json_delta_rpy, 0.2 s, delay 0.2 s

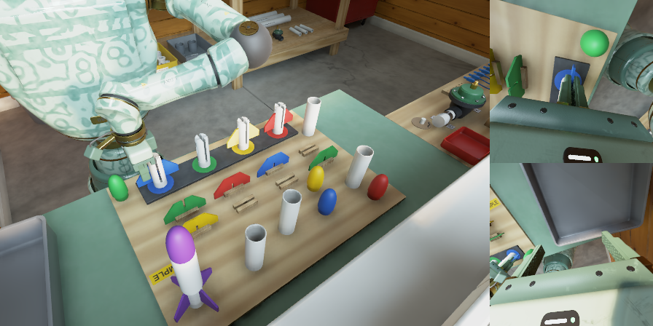R 477 -254 250, 0 0 -100, 0 -100 0, 110. L 363 58 77, -1 0 -100, -99 -15 1, 3. Base. Camera 909 68 620, -63 30 -71, 43 90 1

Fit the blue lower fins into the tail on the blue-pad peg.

{"left": {"position": {"x": -0.5, "y": 0.3, "z": -1.0}, "rotation": {"roll": 0.1, "pitch": 0.1, "yaw": 0.0}, "grip": 0.19}}
